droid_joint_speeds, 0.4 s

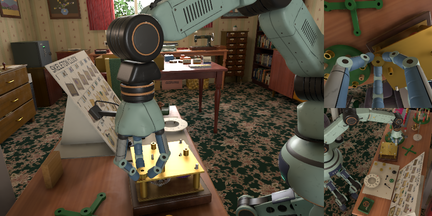R joints -51 35 70 -9 68 170, 371 462 93, 0 0 -100, -44 -90 0, 20, tips 0 -17 147, 16 9 147, -16 9 146. Torso joints 143. Base. Camera 200 816 360, 32 -89 -33, -94 -33 -2

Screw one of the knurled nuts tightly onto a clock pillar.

[0.00, 0.00, 0.00, 0.00, 0.00, -0.15, 0.81, 0.000, -0.029, 0.008, 0.033, 0.018, 0.011, -0.026, 0.021, 0.011, 0.000, 0.000, 0.000, 0.000]
